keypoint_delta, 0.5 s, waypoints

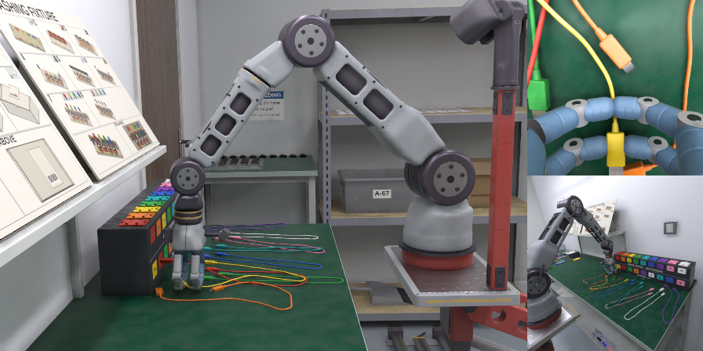R -174 469 1290, -3 100 0, -3 0 -100, 0, tips 19 -7 131, 18 4 133, -18 14 130, -18 -13 130. Base. Camera 476, 0 17 99, 100 2 0

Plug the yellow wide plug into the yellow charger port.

R500507499507500524505500473t500485499i500517497m500508501r500493501 B500500500
